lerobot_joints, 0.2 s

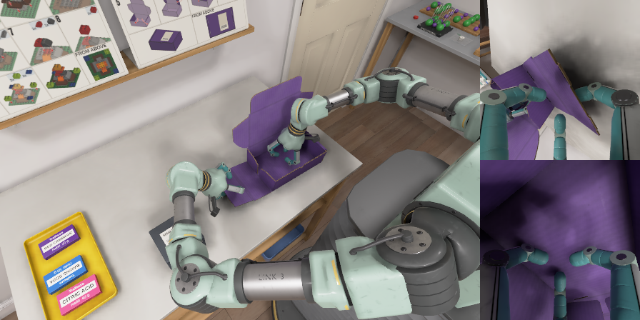R joints 70 19 -93 90 92 -86 -18, 507 -24 801, 10 13 -99, -45 89 7, 33, tips 0 -27 129, 20 12 128, -20 12 130. L joints 50 49 -60 83 129 -83 -51, 497 219 838, -4 -65 -76, 5 76 -65, 45, tips 0 31 133, 26 -15 132, -26 -15 133. Torso joints 387. Base. Camera 115 498 1624, 46 -37 -80, -60 -80 2
{"right_j1.pos": 70.0, "right_j2.pos": 19.1, "right_j3.pos": -92.8, "right_j4.pos": 90.1, "right_j5.pos": 92.2, "right_j6.pos": -85.7, "right_j7.pos": -17.7, "right_grip.pos": 23, "right_thumb_x.pos": 0.0, "right_thumb_y.pos": -26.8, "right_thumb_z.pos": 128.5, "right_index_x.pos": 19.6, "right_index_y.pos": 12.3, "right_index_z.pos": 128.5, "right_middle_x.pos": -19.9, "right_middle_y.pos": 11.5, "right_middle_z.pos": 130.0, "left_j1.pos": 49.9, "left_j2.pos": 49.2, "left_j3.pos": -59.8, "left_j4.pos": 82.6, "left_j5.pos": 128.8, "left_j6.pos": -83.5, "left_j7.pos": -50.8, "left_grip.pos": 31, "left_thumb_x.pos": 0.0, "left_thumb_y.pos": 30.6, "left_thumb_z.pos": 132.6, "left_index_x.pos": 26.2, "left_index_y.pos": -15.2, "left_index_z.pos": 132.4, "left_middle_x.pos": -26.3, "left_middle_y.pos": -14.9, "left_middle_z.pos": 132.7, "t1.pos": 387.0, "forward.pos": 0.0, "left.pos": 0.0, "turn_left.pos": 0.0}

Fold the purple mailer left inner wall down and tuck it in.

{"right_j1.pos": 69.1, "right_j2.pos": 19.1, "right_j3.pos": -92.7, "right_j4.pos": 89.5, "right_j5.pos": 91.5, "right_j6.pos": -84.6, "right_j7.pos": -18.6, "right_grip.pos": 27, "right_thumb_x.pos": 0.0, "right_thumb_y.pos": -27.6, "right_thumb_z.pos": 131.6, "right_index_x.pos": 22.8, "right_index_y.pos": 13.0, "right_index_z.pos": 131.5, "right_middle_x.pos": -24.0, "right_middle_y.pos": 13.6, "right_middle_z.pos": 131.5, "left_j1.pos": 50.4, "left_j2.pos": 49.4, "left_j3.pos": -59.4, "left_j4.pos": 83.2, "left_j5.pos": 130.2, "left_j6.pos": -83.9, "left_j7.pos": -50.3, "left_grip.pos": 31, "left_thumb_x.pos": 0.0, "left_thumb_y.pos": 30.2, "left_thumb_z.pos": 132.4, "left_index_x.pos": 26.7, "left_index_y.pos": -15.0, "left_index_z.pos": 132.7, "left_middle_x.pos": -26.7, "left_middle_y.pos": -15.2, "left_middle_z.pos": 132.6, "t1.pos": 386.7, "forward.pos": 0.0, "left.pos": 0.1, "turn_left.pos": 0.0}
